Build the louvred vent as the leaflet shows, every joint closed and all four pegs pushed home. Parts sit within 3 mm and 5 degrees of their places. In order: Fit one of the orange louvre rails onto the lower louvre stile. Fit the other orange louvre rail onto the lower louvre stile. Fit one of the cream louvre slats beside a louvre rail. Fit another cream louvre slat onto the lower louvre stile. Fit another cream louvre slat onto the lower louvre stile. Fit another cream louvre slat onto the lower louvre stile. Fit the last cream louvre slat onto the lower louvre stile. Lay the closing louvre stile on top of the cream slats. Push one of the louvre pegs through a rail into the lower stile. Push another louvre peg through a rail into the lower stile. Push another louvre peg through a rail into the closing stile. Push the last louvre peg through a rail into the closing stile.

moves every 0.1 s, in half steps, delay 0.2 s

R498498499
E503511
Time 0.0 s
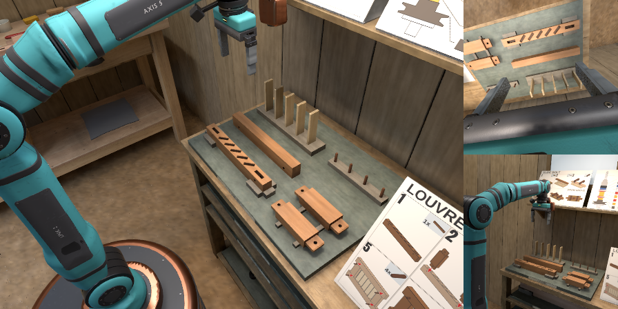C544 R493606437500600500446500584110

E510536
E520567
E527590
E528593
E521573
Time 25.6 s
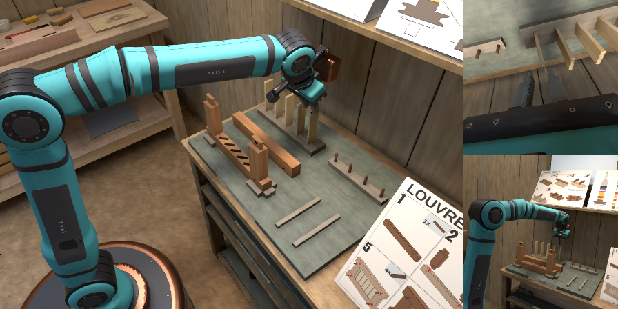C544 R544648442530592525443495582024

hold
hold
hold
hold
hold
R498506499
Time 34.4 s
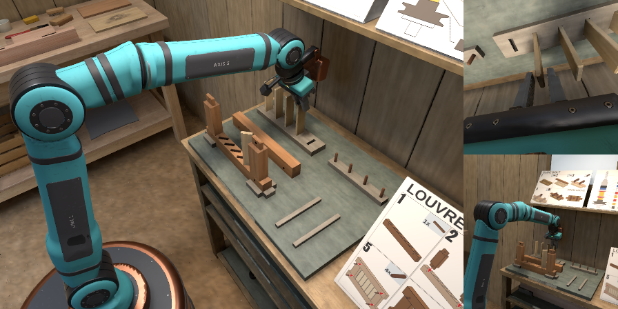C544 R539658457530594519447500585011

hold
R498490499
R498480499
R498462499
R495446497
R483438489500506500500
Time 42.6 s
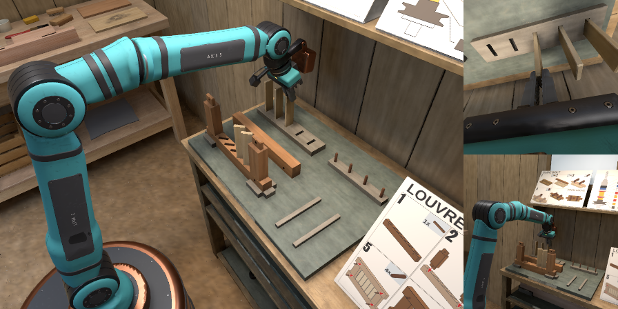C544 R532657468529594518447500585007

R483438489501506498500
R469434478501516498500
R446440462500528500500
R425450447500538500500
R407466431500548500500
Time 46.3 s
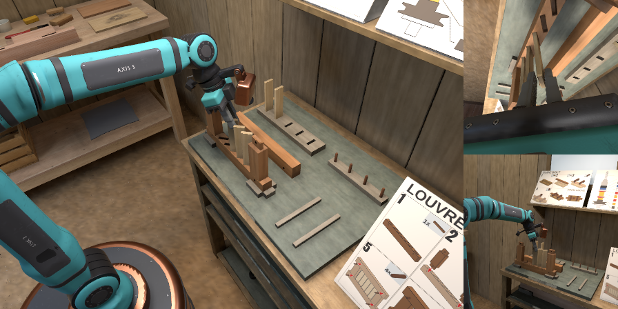C544 R487651433533594490530500595015

R514444519500490500500
R531456538500480500500
R554480567500464500500
R573500590500452500500
R585516605500442500500
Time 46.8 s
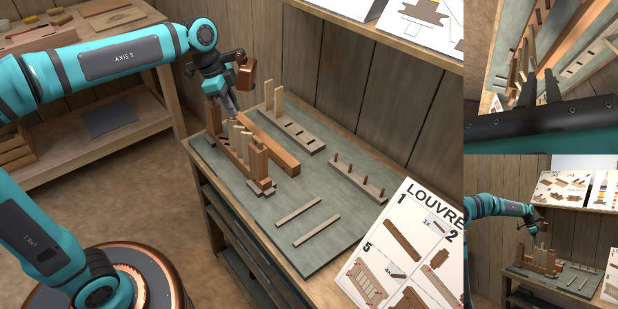C544 R490641436533594491525500597015

R588522612500438500509
R590524615502438498500
R589524616502438498500
R586522611502440498500
R579520601502444499500
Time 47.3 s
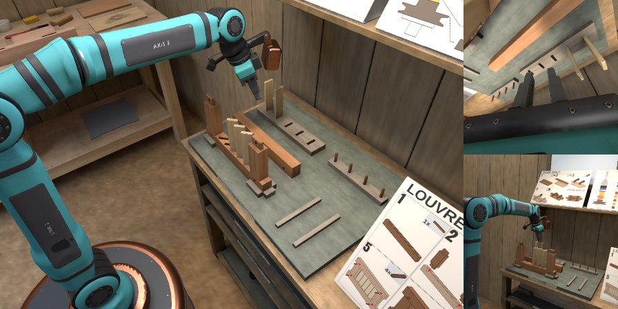C544 R508644458533594505484501599024

R562514577503456499500
R544510553503470499500
R521502528503484499500
hold
hold
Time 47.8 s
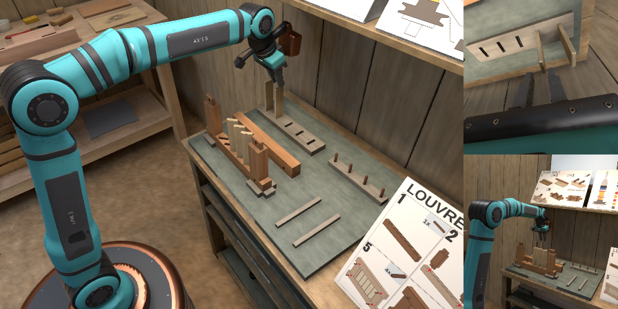C544 R524648478529594517449500586024

hold
hold
R500506500
R498516499
R498532499
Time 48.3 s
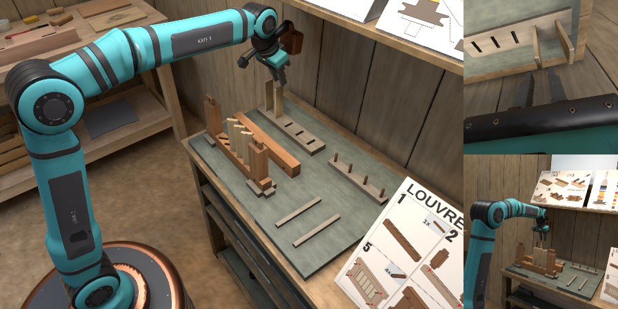C544 R525649480529594519446500584024

R499542497
R499540497
R499532497
R498516499
R498506499500500500476
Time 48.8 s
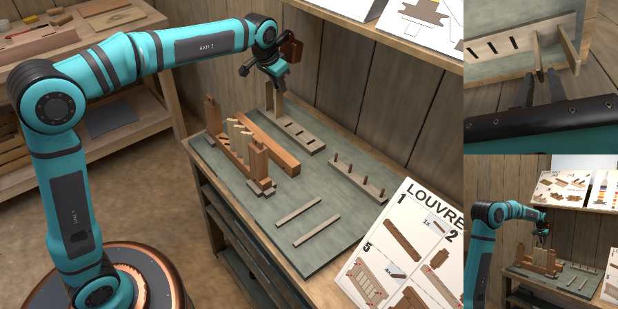C544 R525656480529594519446500584024

hold
hold
hold
R498496499
R498490499
R498478499
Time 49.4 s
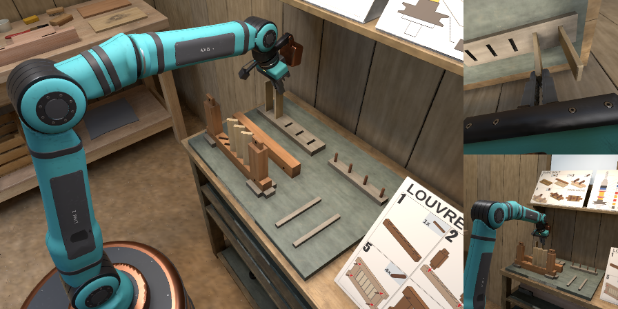C544 R525658480529594519446500584007

R498462499
R496446495500502500500
R484436488500508500500
R467434477500516500500
R445440459498528499500
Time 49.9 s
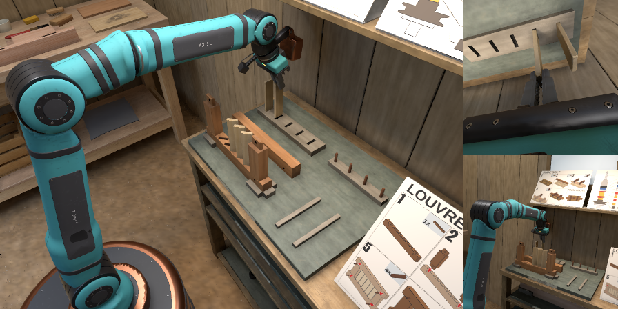C544 R525651480529594518447500585007

R426448444498538499500
R409464423500550500500
R400480410500556500500
R394494397499564502500
R394502390498566501500
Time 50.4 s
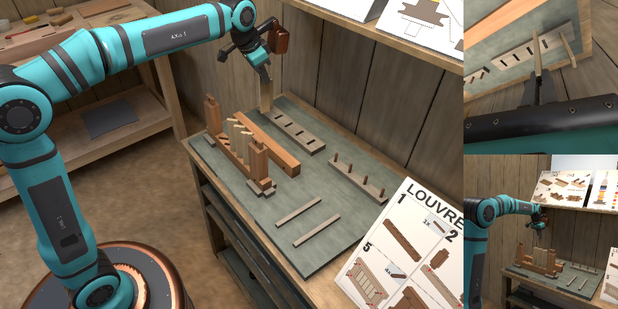C544 R511641469533594510471500596007

R393506391498566502500
R401506395498562500500
R420506416500550500500
R443504440498536502500
R468502468498520502500
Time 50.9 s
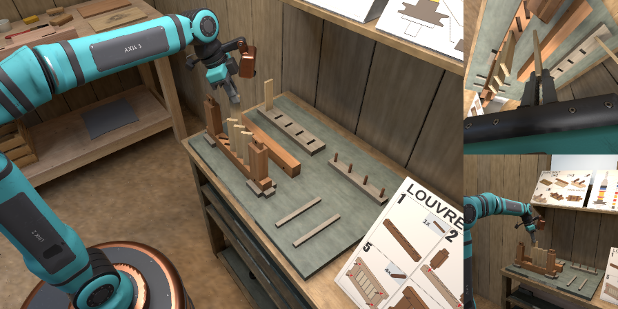C544 R488642446534594494519500598007

hold
hold
hold
R499504498
R499512498
R499522498
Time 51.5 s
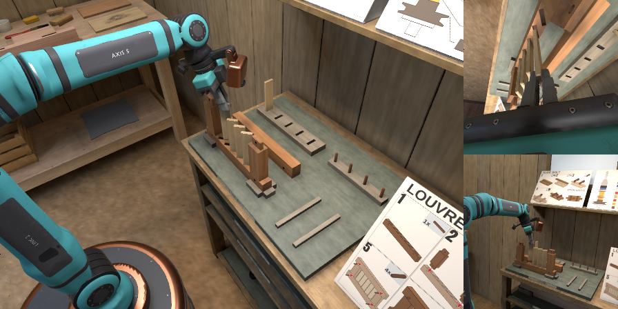C544 R483642440532594489531500595007

R497526499501500497500
R497528499
R497526499
R499524498
R500520500
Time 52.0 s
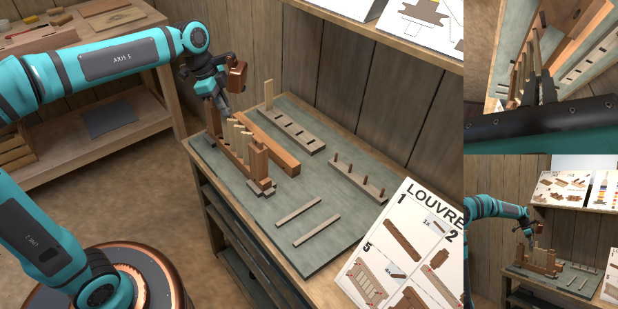C544 R483647440533594490531500595007

R499512498
hold
R497500499
hold
hold
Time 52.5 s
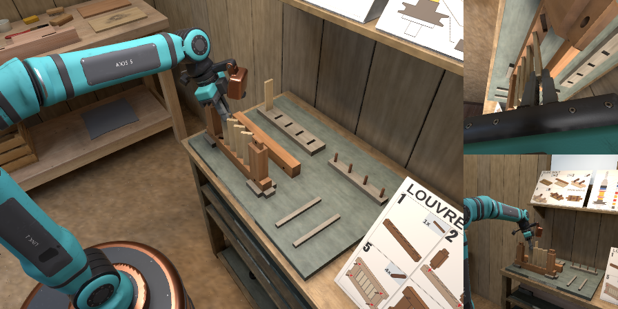C544 R483651440533594490531500595007

R499500498500500500510
R499500498500500500508
hold
hold
R497492499
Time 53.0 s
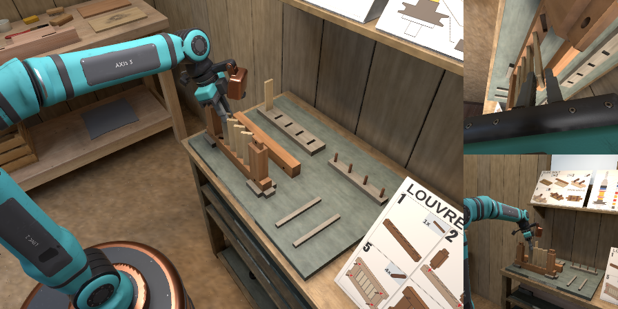C544 R483651440533594489531500595015

R497484499
R498468501500498500500
R501450502
R508442512500492500500
R522448531500484500500
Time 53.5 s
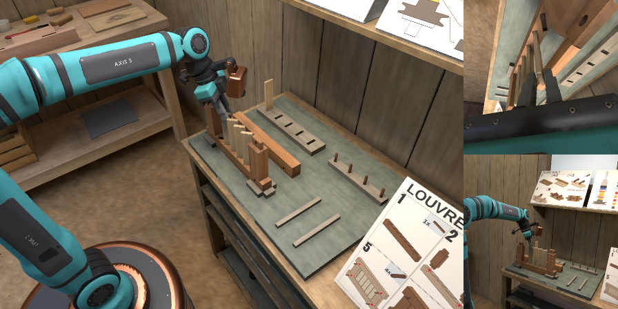C544 R483649440533594490530500595015

R541468559500470500500
R562492589501458502500
R574510609500446502500
R581520619500442500500
R582522623500440500509
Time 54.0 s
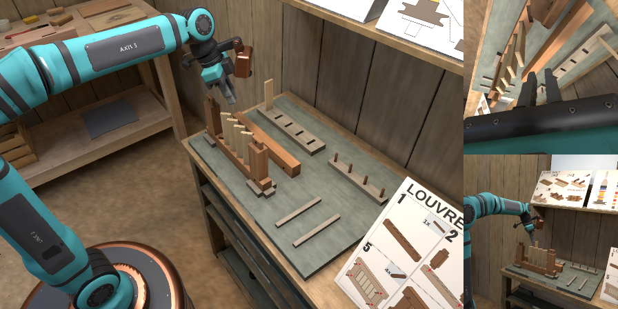C544 R489640449534594495515500599015

R583524624502438500500
R581524622502440500500
R578522615502442498500
R566516598503450499500
R548512572503462499500
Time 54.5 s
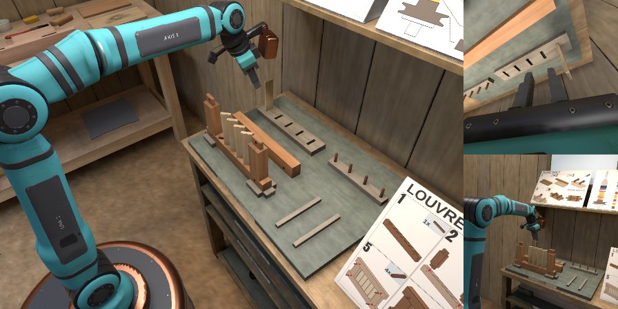C544 R507646476532594509470501595024

R529506544503476499500
hold
R504498505
R500498500
hold
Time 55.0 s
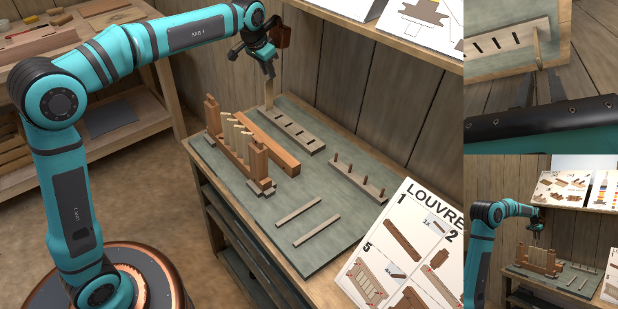C544 R517649491528594518446500584024

hold
hold
R499504497
R499514497
R499530497
R498542499
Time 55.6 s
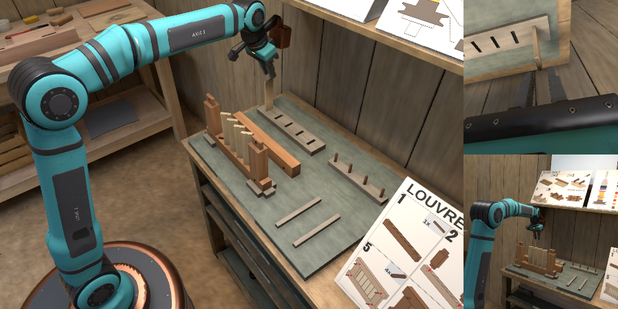C544 R518649492529594518446500584024

R498540499
R498530499
R498514496
R498506496500502500476
hold
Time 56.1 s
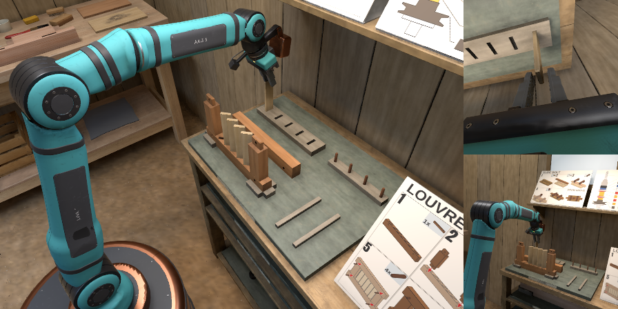C544 R518657492529594519446500584024

hold
hold
R498496499
R498488499
R498478499
R499460497
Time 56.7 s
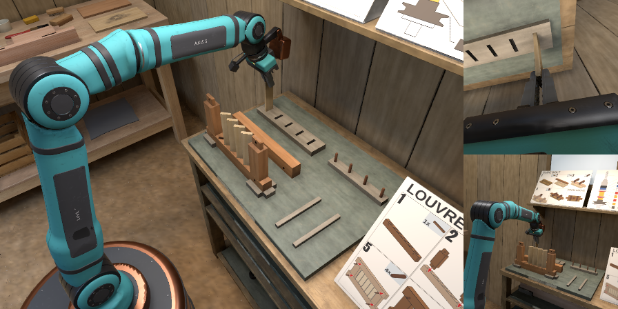C544 R517658492529594518447500585007

R496446495
R484436488500508500500
R467434477500516500500
R444442458500528500500
R425450438500540500500
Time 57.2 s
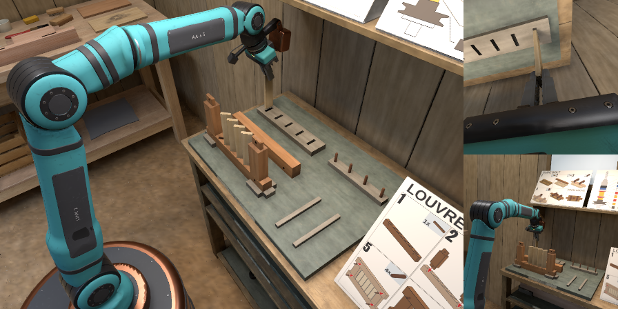C544 R517650491529594518447500585007

R411466415500550500500
R407478400500558500500
R404494386498562499500
R403502379498566501500
R405506377498566502500
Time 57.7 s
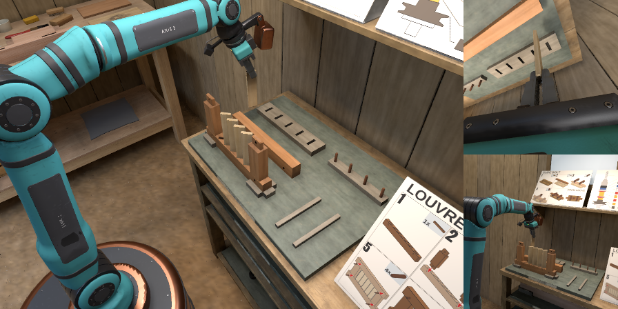C544 R501640477533594509476499597007

R409508384500562502500
R429506406498550500500
R447504433498534500500
R474502465498518500500
R487500485
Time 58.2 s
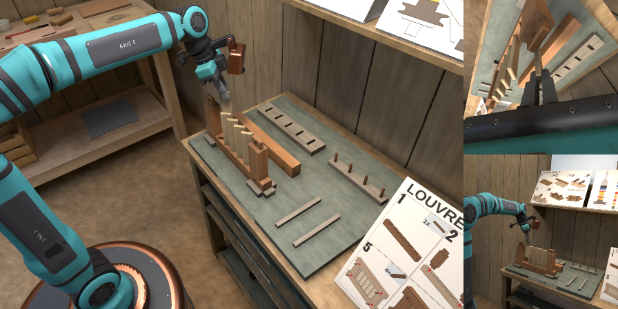C544 R481642452534594493522499597007

hold
hold
R497504499
R497512499501502502500
R499520498
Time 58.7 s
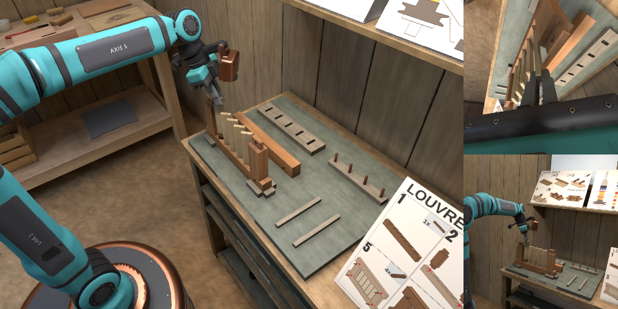C544 R478642448533594490530500595007

R499526498
R499528498
R497528499
R497524499
R497522499
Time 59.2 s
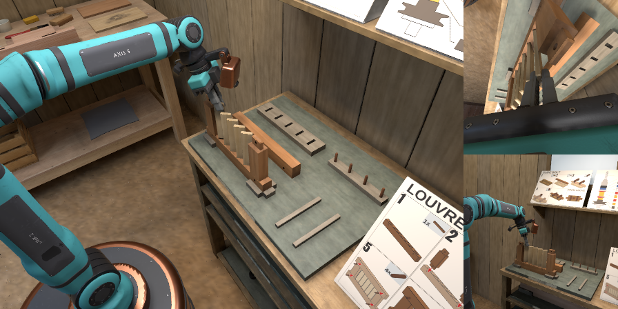C544 R478647448532594489531500595007

R497514499
hold
hold
R499500498500500500510
R499500498500500500508
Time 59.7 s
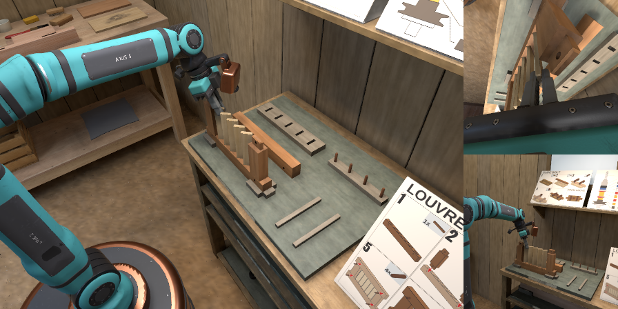C544 R478651448532594489531500595007

hold
hold
R497496499
R497486499
R499474498
R499454498
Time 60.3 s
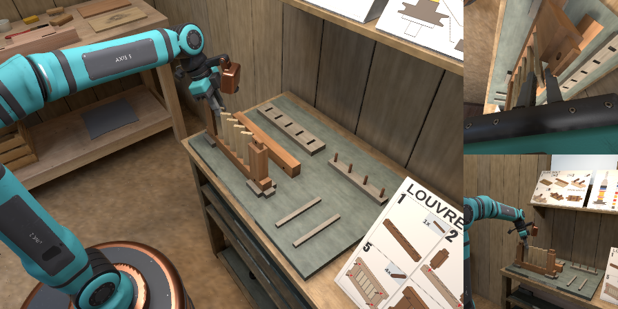C544 R478651448532594489531500595015

R502440499501496502500
R504440501497484503500
R509452501495468506500
R516474504492448509500
R523492503490434511500
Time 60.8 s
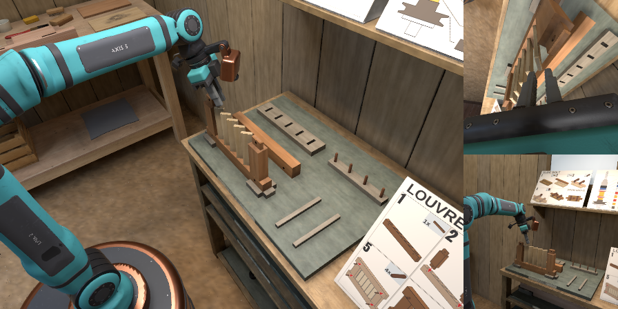C544 R478641448532594490526501597015

R529504502490426512500
R532510503488424510539
R532514503489424509500
R534516503488422508500
R536520499487422508500
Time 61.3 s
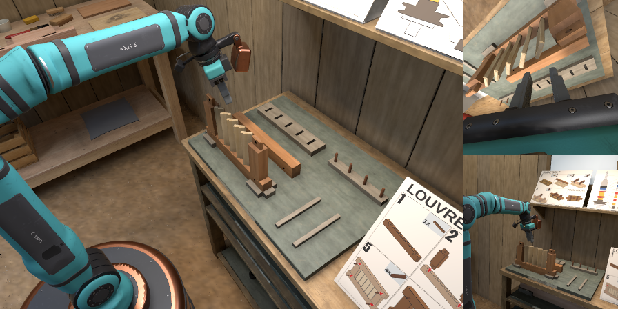C544 R484640449527596498475509596040

R538522500487422509500
R539524498487422509500
R538524498488420508500
R538528497487420510500
R538528494487420509500
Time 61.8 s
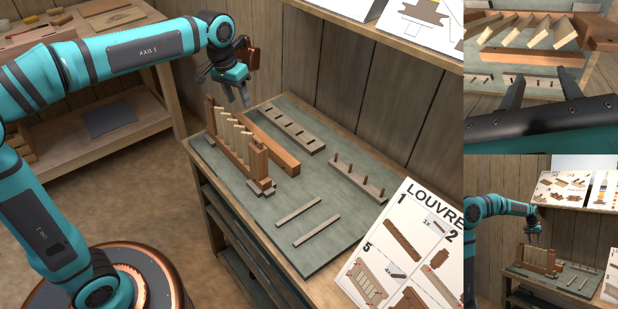C544 R493646449520598502424514564054

R538530495488420511500
R536526494489420511500
R535526493490418511500
R533526492491418511500
R530524492492420512500
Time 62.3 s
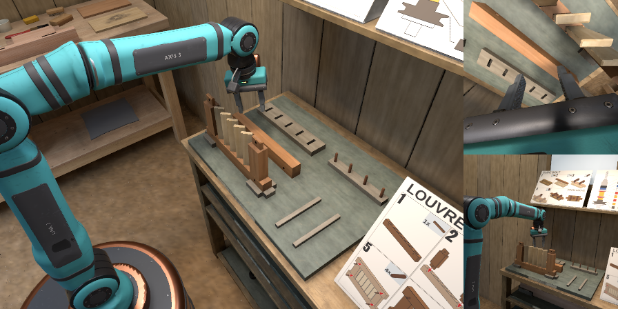C544 R501652449510599502401510507054

R527520493495424511500
R520514493496440509500
R513508494497458507500
R505502498498478504500
R503500499499490502500
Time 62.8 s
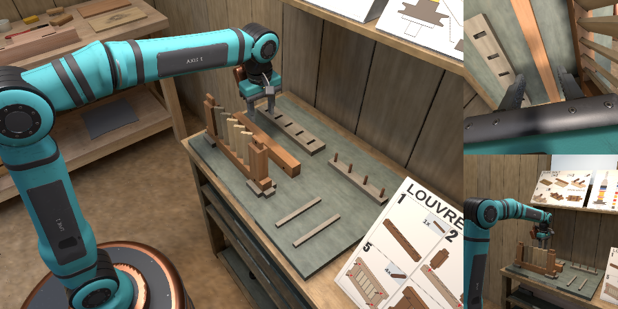C544 R508657447501600501412501453054

hold
R498498499
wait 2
R498508499
R498520499
R498540499501500498500
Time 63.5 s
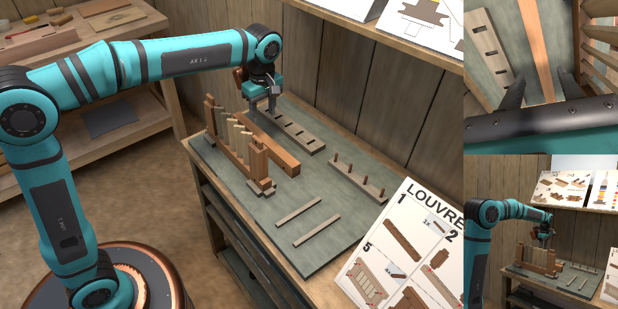C544 R508658447500600500415500447054

R497556501
R496566500499500497500
R497568501
R498564499
R498558499
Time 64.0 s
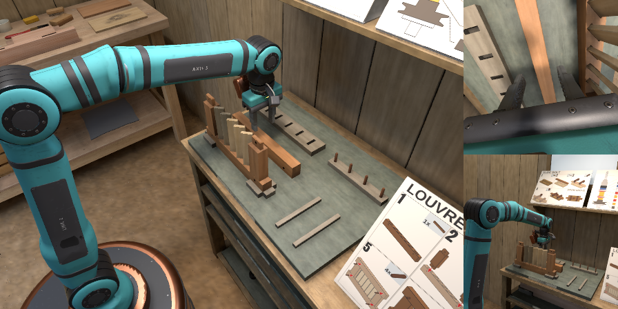C544 R508667447500600500415500447054

R498550499
R498546499
R498534499
R500524500
R498512499
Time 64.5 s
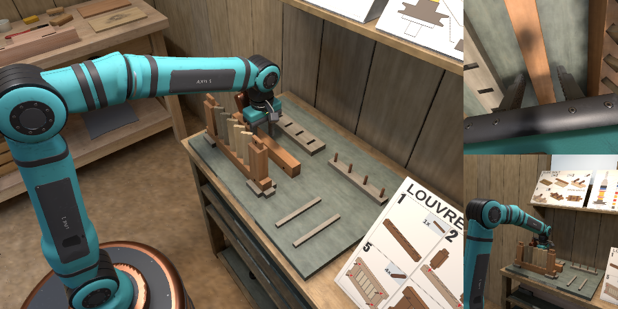C544 R508680447501600500415501447054

hold
R498498499
R498496499501500498460
R498496499501500498460
R498498499500500500460
